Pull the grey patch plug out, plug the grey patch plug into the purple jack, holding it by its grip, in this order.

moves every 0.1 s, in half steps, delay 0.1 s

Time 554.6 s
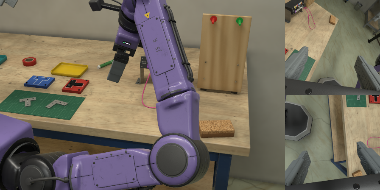C529 R483591456469589535512468594094e516603382 L395575534583552483501468405094e296592498

hold
B505500504
B517500515
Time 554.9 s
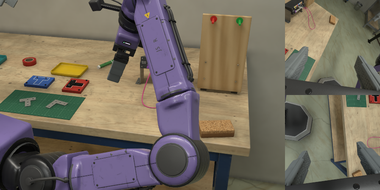C529 R483591456469589535512468594094e516603382 L395575534583552483501468405094e296592498

B533501529
L501506512 B546502540
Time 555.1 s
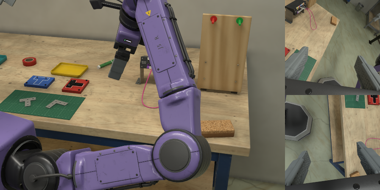C529 R483591461468588534510467594094e518603386 L393574537584552486503469405094e296592499

L500506514 B552502543
R498502508 B551502541
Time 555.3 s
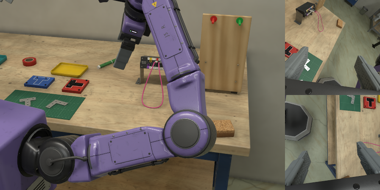C529 R485591478466588532504467594094e523603402 L390575548585553491509468406094e294592502

B542501534
B527501523
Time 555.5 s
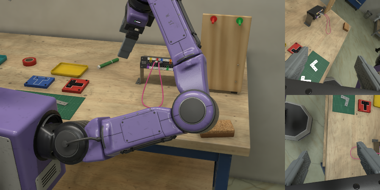C529 R485591495464589529498468595094e528603421 L386576559585552495515468406094e293592506

hold
R501496488 L501496488
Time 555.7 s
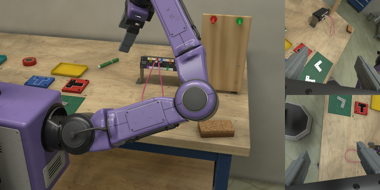C529 R484591502463589528495468595094e530603432 L384576563585552498517468407094e293592508

R501496488
hold
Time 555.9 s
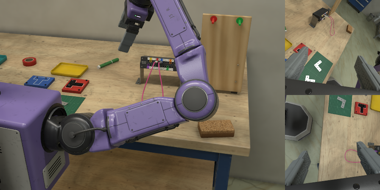C529 R484591500463589529495468594094e530603433 L384575561585552498517468407094e293592508

hold
hold
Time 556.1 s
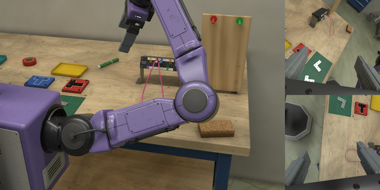C529 R484591500463588529496467594094e530603432 L384575561585553498517468407094e293592508

hold
hold
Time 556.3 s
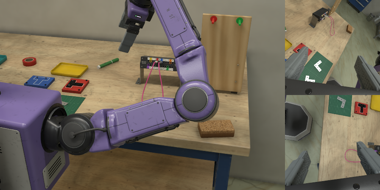C529 R484591500463589529496468595094e530603432 L384575562585552498517468407094e293592508

hold
hold
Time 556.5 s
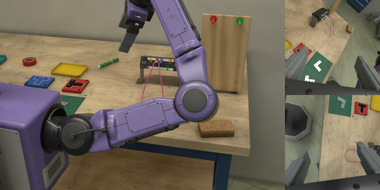C529 R484591500463589529495467594094e530603432 L384575561585552498517468407094e293592508

hold
hold
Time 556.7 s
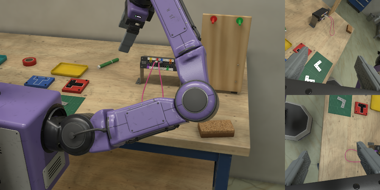C529 R484591500463589529496468594094e530603432 L384575562585552498517468407094e293592508

R513510516504498498500
R530520536508496498500
